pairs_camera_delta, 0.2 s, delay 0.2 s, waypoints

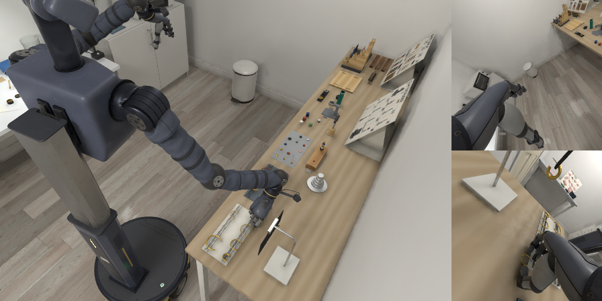R 149 304 1271, -9 63 77, -58 60 -56, 18, tips 17 24 107, 17 70 108, 6 43 74, -10 40 66, -21 39 59. L -264 -472 1252, -3 67 74, -43 66 -61, 96, tips 15 12 123, 21 -106 124, 4 -106 125, -13 -107 122, -28 -104 102. Base. Camera 1945, 3 -67 -74

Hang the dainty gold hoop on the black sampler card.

R: position x=+0 y=+3 z=+3 rotation rx=+0.0 ry=-0.3 rz=-0.5 grip=+1 thumb thumb_x=+0 thumb_y=+0 thumb_z=+0 index index_x=+0 index_y=+0 index_z=+0 middle middle_x=+0 middle_y=+0 middle_z=+0 ring ring_x=+0 ring_y=+0 ring_z=+0 little little_x=+0 little_y=+0 little_z=+0 | L: position x=+0 y=+0 z=+1 | base forward=+0 left=+0 turn_left=+0.0
